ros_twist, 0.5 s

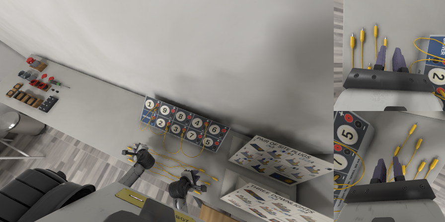R 172 -184 116, 52 -56 -65, -82 -54 -19, 20. L 190 223 106, 21 61 -76, 98 -9 19, 20. Base. Head 20 69. Camera 212 19 913, 34 12 -93, 34 -94 0

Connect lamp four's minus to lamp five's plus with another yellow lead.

right_twist: {linear: {x: -0.065, y: 0.007, z: -0.114}, angular: {x: -0.52, y: 0.05, z: -0.01}}
right_gripper: {position: 0.020}
left_twist: {linear: {x: -0.057, y: 0.114, z: -0.066}, angular: {x: 0.62, y: 0.25, z: 0.14}}
left_gripper: {position: 0.020}
cmd_vel: {linear: {x: 0.000, y: 0.000}, angular: {z: 0.000}}
head: {pan: 0.00, tilt: 0.00}
